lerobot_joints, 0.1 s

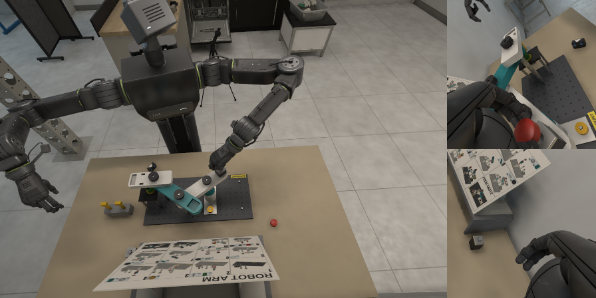R joints 121 103 -103 120 91 -72 3, 403 -420 287, 0 -1 -100, 96 27 0, 50, tips 12 8 105, 20 71 105, 5 70 105, -8 34 55, -18 32 50. L joints 109 60 -113 123 115 -47 -34, 406 128 217, -1 0 -100, -9 100 0, 22, tips 13 -23 104, 20 -57 105, 5 -58 105, -8 -36 47, -18 -35 43. Torso joints 749. Base. Camera 814 36 899, -57 15 -81, 30 95 -3
{"right_j1.pos": 120.8, "right_j2.pos": 102.5, "right_j3.pos": -102.8, "right_j4.pos": 119.8, "right_j5.pos": 90.9, "right_j6.pos": -71.5, "right_j7.pos": 2.9, "right_grip.pos": 62, "right_thumb_x.pos": 12.4, "right_thumb_y.pos": 7.6, "right_thumb_z.pos": 104.5, "right_index_x.pos": 20.0, "right_index_y.pos": 70.6, "right_index_z.pos": 105.3, "right_middle_x.pos": 5.5, "right_middle_y.pos": 70.4, "right_middle_z.pos": 105.4, "right_ring_x.pos": -8.0, "right_ring_y.pos": 34.0, "right_ring_z.pos": 54.9, "right_little_x.pos": -18.1, "right_little_y.pos": 32.4, "right_little_z.pos": 50.0, "left_j1.pos": 109.5, "left_j2.pos": 59.8, "left_j3.pos": -113.5, "left_j4.pos": 122.6, "left_j5.pos": 114.9, "left_j6.pos": -46.6, "left_j7.pos": -33.7, "left_grip.pos": 27, "left_thumb_x.pos": 12.8, "left_thumb_y.pos": -23.1, "left_thumb_z.pos": 103.9, "left_index_x.pos": 20.2, "left_index_y.pos": -57.3, "left_index_z.pos": 104.8, "left_middle_x.pos": 4.9, "left_middle_y.pos": -57.6, "left_middle_z.pos": 104.5, "left_ring_x.pos": -8.1, "left_ring_y.pos": -35.5, "left_ring_z.pos": 46.8, "left_little_x.pos": -18.2, "left_little_y.pos": -34.8, "left_little_z.pos": 42.5, "t1.pos": 749.1, "forward.pos": 0.0, "left.pos": 0.0, "turn_left.pos": 0.0}

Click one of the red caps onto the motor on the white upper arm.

{"right_j1.pos": 120.8, "right_j2.pos": 102.5, "right_j3.pos": -102.8, "right_j4.pos": 119.8, "right_j5.pos": 90.9, "right_j6.pos": -71.5, "right_j7.pos": 3.0, "right_grip.pos": 63, "right_thumb_x.pos": 12.6, "right_thumb_y.pos": 7.0, "right_thumb_z.pos": 104.5, "right_index_x.pos": 20.0, "right_index_y.pos": 71.4, "right_index_z.pos": 105.3, "right_middle_x.pos": 5.5, "right_middle_y.pos": 71.0, "right_middle_z.pos": 105.4, "right_ring_x.pos": -8.0, "right_ring_y.pos": 34.0, "right_ring_z.pos": 55.0, "right_little_x.pos": -17.8, "right_little_y.pos": 32.4, "right_little_z.pos": 49.4, "left_j1.pos": 109.2, "left_j2.pos": 60.3, "left_j3.pos": -113.6, "left_j4.pos": 122.9, "left_j5.pos": 114.6, "left_j6.pos": -46.3, "left_j7.pos": -34.1, "left_grip.pos": 9, "left_thumb_x.pos": 15.1, "left_thumb_y.pos": -46.4, "left_thumb_z.pos": 95.6, "left_index_x.pos": 18.2, "left_index_y.pos": -44.2, "left_index_z.pos": 100.9, "left_middle_x.pos": 4.8, "left_middle_y.pos": -46.4, "left_middle_z.pos": 100.5, "left_ring_x.pos": -8.2, "left_ring_y.pos": -34.8, "left_ring_z.pos": 47.5, "left_little_x.pos": -18.0, "left_little_y.pos": -34.9, "left_little_z.pos": 42.5, "t1.pos": 749.1, "forward.pos": 0.1, "left.pos": 0.0, "turn_left.pos": 0.0}
